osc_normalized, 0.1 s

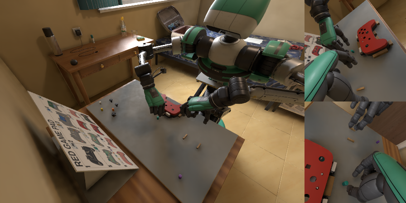R 552 -95 65, 0 0 -100, 28 96 0, 11, tips 15 28 125, 15 65 125, 6 43 75, -10 40 66, -22 39 60. L 503 73 117, 0 0 -100, -16 99 0, 78, tips 15 0 124, 24 -93 125, 6 -94 125, -10 -40 66, -21 -39 60. Base. Camera 913 213 564, -54 -52 -67, -68 73 -2

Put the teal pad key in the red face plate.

[-0.001, 0.002, -0.035, 0.000, 0.000, 0.000, 0.78, 0.000, 0.000, 0.000, 0.000, 0.000, 0.000, 0.000, 0.000, 0.000, 0.000, 0.000, 0.000, 0.000, 0.000, 0.000, 0.000, 0.000, 0.000, 0.000, 0.000, 0.000, -0.63, 0.000, 0.000, 0.000, 0.000, 0.000, 0.000, 0.000, 0.000, 0.000, 0.000, 0.000, 0.000, 0.000, 0.000, 0.000, 0.000, 0.000, 0.000]
